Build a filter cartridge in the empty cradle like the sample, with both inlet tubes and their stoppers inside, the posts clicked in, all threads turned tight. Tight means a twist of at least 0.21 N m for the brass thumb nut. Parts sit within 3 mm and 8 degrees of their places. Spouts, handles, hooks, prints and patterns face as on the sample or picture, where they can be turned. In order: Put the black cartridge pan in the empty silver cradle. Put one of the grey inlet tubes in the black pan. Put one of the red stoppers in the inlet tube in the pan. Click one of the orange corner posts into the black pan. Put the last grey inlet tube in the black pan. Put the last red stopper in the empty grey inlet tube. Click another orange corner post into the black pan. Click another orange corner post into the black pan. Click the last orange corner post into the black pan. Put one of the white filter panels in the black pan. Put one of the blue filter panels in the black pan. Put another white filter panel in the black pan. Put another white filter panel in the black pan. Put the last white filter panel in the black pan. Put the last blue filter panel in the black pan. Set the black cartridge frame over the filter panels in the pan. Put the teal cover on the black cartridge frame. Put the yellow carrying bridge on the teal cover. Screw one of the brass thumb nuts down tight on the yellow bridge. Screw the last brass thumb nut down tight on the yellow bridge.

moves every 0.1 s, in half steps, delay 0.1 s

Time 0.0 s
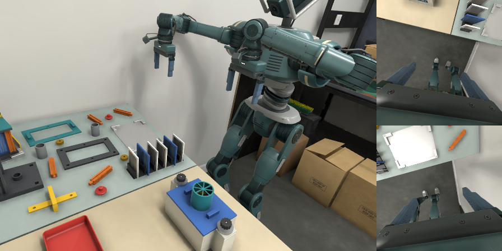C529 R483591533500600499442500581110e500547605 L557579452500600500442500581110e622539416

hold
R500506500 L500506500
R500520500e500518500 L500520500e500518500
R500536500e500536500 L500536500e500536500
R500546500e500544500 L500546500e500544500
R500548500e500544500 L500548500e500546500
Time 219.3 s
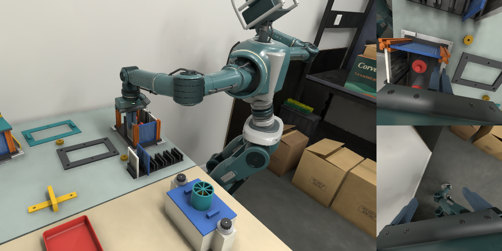C529 R617601642500600501597500477110e679566605 L459632472500600500420500440004e511564417

hold
hold
L500504500
L500502500500500500513
hold
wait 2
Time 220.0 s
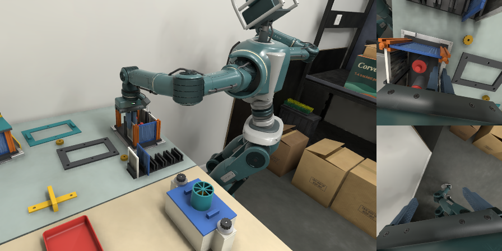C529 R617601642500600501597500477110e679566605 L459632472500600499420500440017e510564418

hold
hold
hold
hold
hold
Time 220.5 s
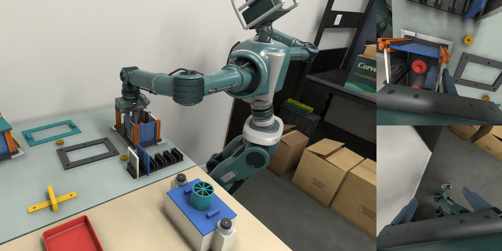C529 R617601642500600501597500477110e679566605 L459632472500600500420500440017e510564418

hold
hold
hold
hold
hold
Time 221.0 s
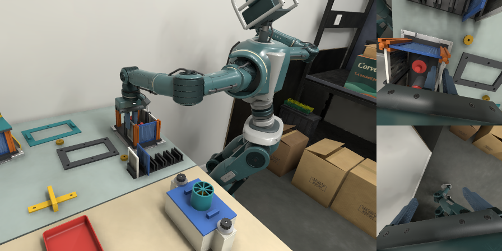C529 R617601642500600501597500477110e679566605 L459632472500600500420500440017e510564418

hold
hold
hold
hold
L500486500
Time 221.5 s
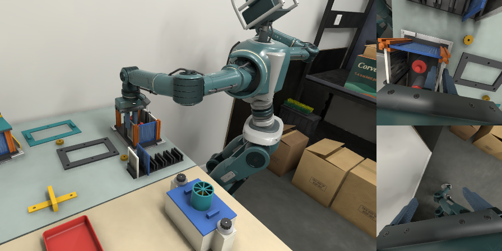C529 R617601642500600501597500477110e679566605 L459632472500600500420500440017e510564418

L501470498
L501458494
L504450486500500500505
L510450464
L513456443
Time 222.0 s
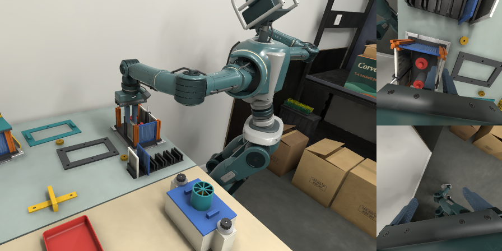C529 R617601642500600501597500477110e679566605 L460622469500600500420500440017e514564414

L517474424
L520490412
L520502407500502500500
L523510407
L520516412
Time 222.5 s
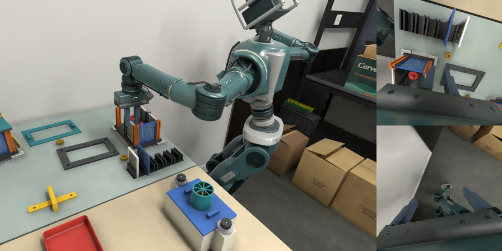C529 R617601642500600501597500477110e679566605 L465618447500600500419500441022e531571405

L517520420e549532485
L515522432
L513522447
L510518464
L505512480
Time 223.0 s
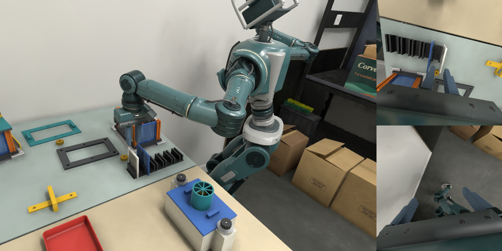C529 R617601642500600501597500477110e679566605 L469623428500600500419500441022e541577402

L502506489
hold
hold
hold
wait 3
L500512500
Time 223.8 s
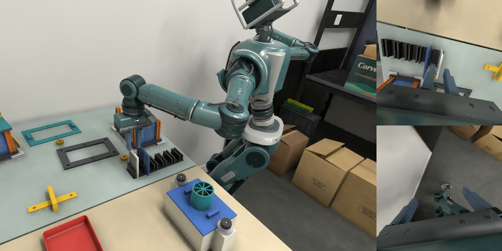C529 R617601642500600501597500477110e679566605 L470624426500600500419500441022e541578402

L500526500
L500534500500498500500
L500538500
L500534500
L500528500
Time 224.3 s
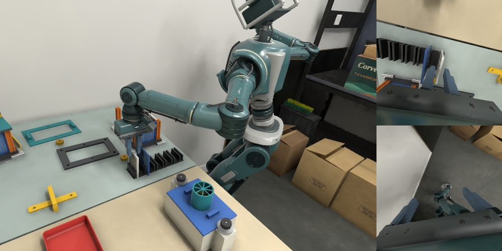C529 R617601642500600501597500477110e679566605 L470632426500600500420500440022e542577402

L500518500
L500510500
hold
hold
L500500500500500500478
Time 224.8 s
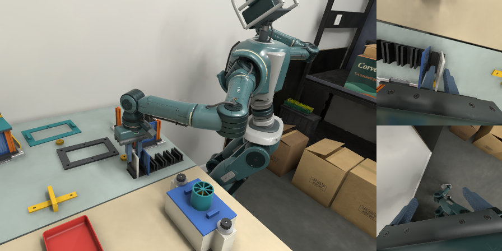C529 R617601642500600501597500477110e679566605 L470636426500600500420500440022e542577402

hold
hold
hold
hold
hold
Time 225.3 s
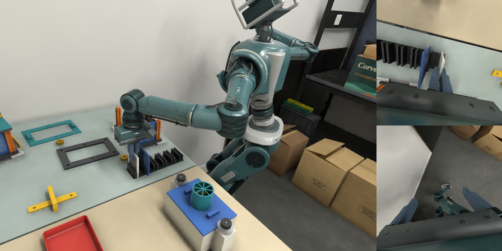C529 R617601642500600501597500477110e679566605 L470636426500600500420500440004e542577402

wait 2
L499490502
L500480500
L500472500e500504500
L500468500e497504501
L499458506e497502501
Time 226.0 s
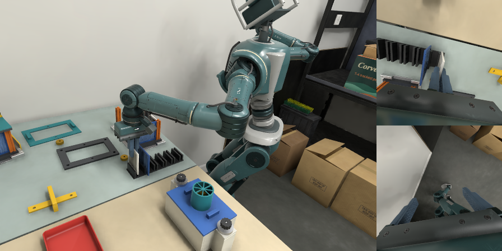C529 R617601642500600501597501477110e679566605 L470630426500600500420500440004e542577402

L496450514e486496504
L492438530e475488506
L490428545e464482509
L485426556
L483430564
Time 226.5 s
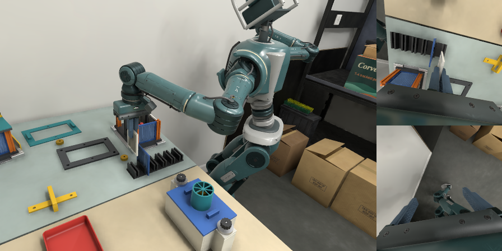C529 R617601642500600501597501477110e679566605 L467613435500600500420500440004e534574404

L480432569
L481436572
L481440572
L479440576
L478444577
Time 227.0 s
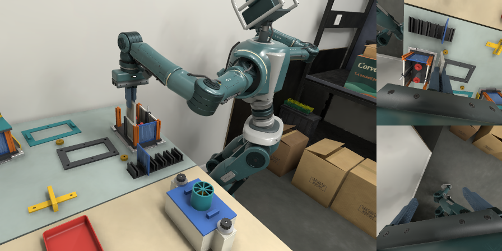C529 R617601642500600501597500477110e679566605 L462595455500600500420500440004e519563411

L476448581e447448546
L475456583e449448551
L472462583e450452557
L469476584e453460560
L469492584
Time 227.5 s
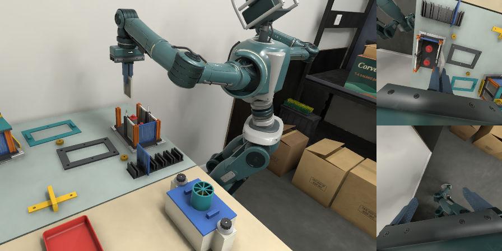C529 R617601642500600501597500477110e679566605 L454584478500600500420500440004e505550426

L469520572
L471546557
L476566532
L482576510
L489572496
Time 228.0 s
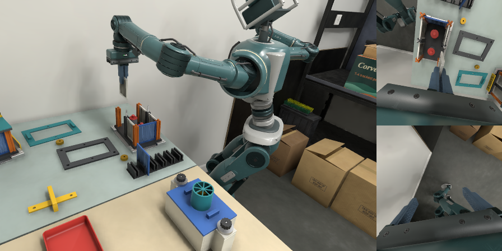C529 R617601642500600501597500477110e679566605 L447597491500600500420500440004e497551435

L494560490
L496540491
L499524495
hold
L501502498
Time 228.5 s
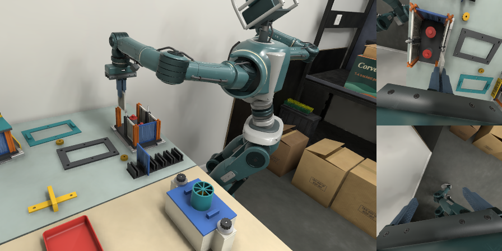C529 R617601642500600501597500477110e679566605 L446607489500600500420500440004e497555433

hold
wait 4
L500504500
L501510498502498501500
L501512498
L501510498
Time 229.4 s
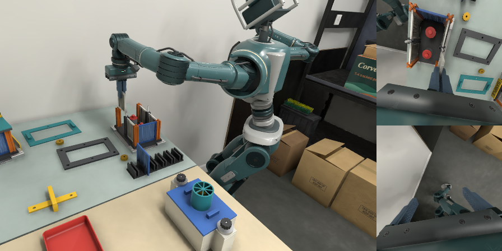C529 R617601642500600501597500477110e679566605 L446608489500600501420500440004e498556432

L500508500
L500508500
L500508500
L500506500
hold
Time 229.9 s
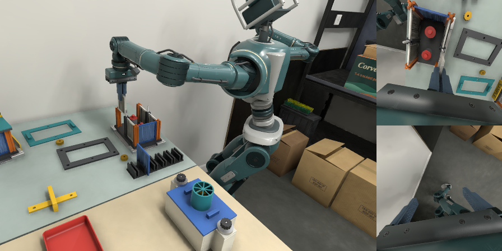C529 R617601642500600501597500477110e679566605 L446611489500600501420500440004e498556432

L500502500
hold
L500500500
L500502500
L500512500e499496502
L500526500
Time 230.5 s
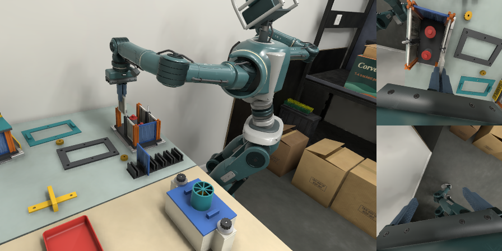C529 R617601642500600501597500477110e679566605 L447611489500600501420500440004e498556432

L500538500
L500548500
L500554500
L500552500
L500548500
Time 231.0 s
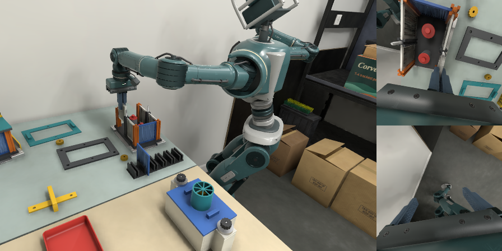C529 R617601642500600501597500477110e679566605 L446624489500600501420500440004e497560433

L500540500
L500530500
L500522500
L500512500
L500506500
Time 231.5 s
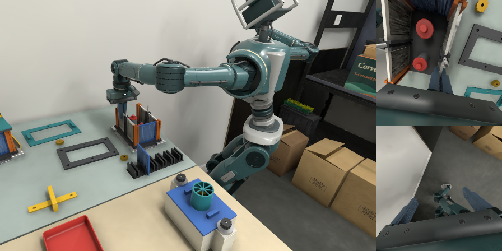C529 R617601642500600501597501477110e679566605 L446632489500600501420500440004e496563433

hold
hold
L500504500
L500502500500500500513
hold
hold
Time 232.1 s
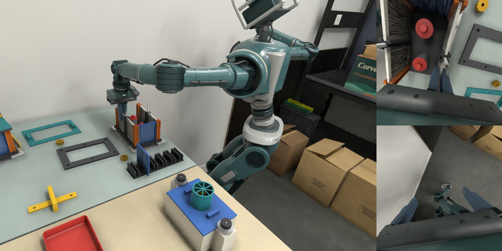C529 R617601642500600501597500477110e679566605 L446632489500600500420500440013e496563433

L500498500
hold
hold
hold
L500486500
L500472500
